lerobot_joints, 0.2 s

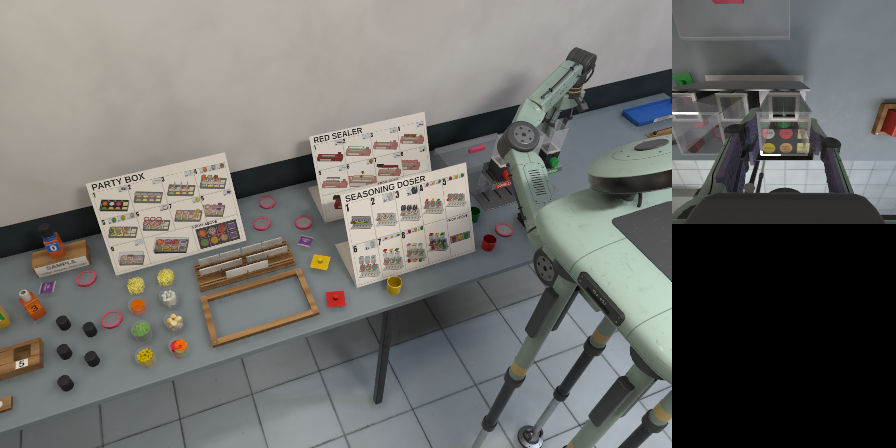R joints 1 114 85 63 -110 -105 -67, 717 -344 1037, 0 0 -100, 0 -100 0, 55. Torso joints 609. Base. Camera -394 878 2107, 65 -25 -72, -36 -93 0
{"j1.pos": 0.7, "j2.pos": 114.1, "j3.pos": 84.8, "j4.pos": 62.8, "j5.pos": -109.7, "j6.pos": -105.1, "j7.pos": -67.1, "grip.pos": 46, "t1.pos": 609.4, "forward.pos": 0.0, "left.pos": 0.0, "turn_left.pos": 0.0}

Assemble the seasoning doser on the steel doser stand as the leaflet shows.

{"j1.pos": 0.5, "j2.pos": 113.9, "j3.pos": 84.8, "j4.pos": 63.2, "j5.pos": -109.5, "j6.pos": -104.9, "j7.pos": -67.2, "grip.pos": 38, "t1.pos": 609.5, "forward.pos": 0.1, "left.pos": 0.2, "turn_left.pos": 0.0}
